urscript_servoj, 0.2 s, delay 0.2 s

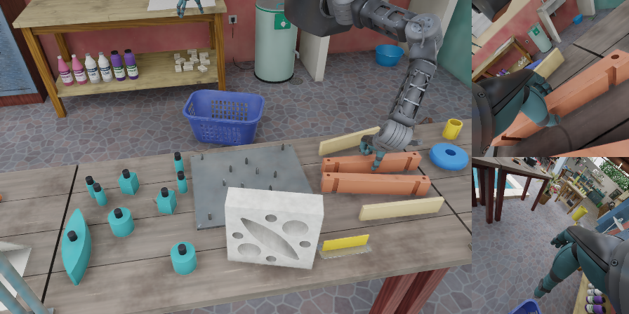R joints 10 139 -45 124 -35 10 157, 390 -515 1064, 0 0 -100, 100 0 0, 96, tips 15 -12 123, 21 106 124, 4 106 125, -13 107 122. L joints 66 100 -101 73 127 -90 -150, 203 667 894, 0 0 -100, 37 93 0, 46, tips 15 -16 124, 23 -77 125, 7 -77 125, -10 -40 66. Torso joints 387. Base. Camera 1009 1282 1721, -32 -68 -66, -90 44 -2
servoj([0.1688, 2.4173, -0.7803, 2.1632, -0.6050, 0.1692, 2.7327]) # right
rq_move(0) # right
set_thumb([0.015, -0.012, 0.123]) # right
set_index([0.021, 0.106, 0.124]) # right
set_middle([0.004, 0.106, 0.125]) # right
set_ring([-0.013, 0.107, 0.122]) # right
servoj([1.1458, 1.7409, -1.7600, 1.2686, 2.2162, -1.5711, -2.6176]) # left
rq_move(132) # left
set_thumb([0.015, -0.016, 0.124]) # left
set_index([0.023, -0.077, 0.125]) # left
set_middle([0.007, -0.077, 0.125]) # left
set_ring([-0.010, -0.040, 0.066]) # left
set_torso([0.387])
set_base([0.000, 0.000, 0.0000])

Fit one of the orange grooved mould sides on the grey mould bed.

servoj([1.1461, 1.7428, -1.7585, 1.2732, 2.2144, -1.5691, -2.6141]) # left
rq_move(154) # left
set_thumb([0.015, -0.021, 0.124]) # left
set_index([0.023, -0.073, 0.125]) # left
set_middle([0.007, -0.072, 0.125]) # left
set_base([0.000, 0.000, -0.0003])
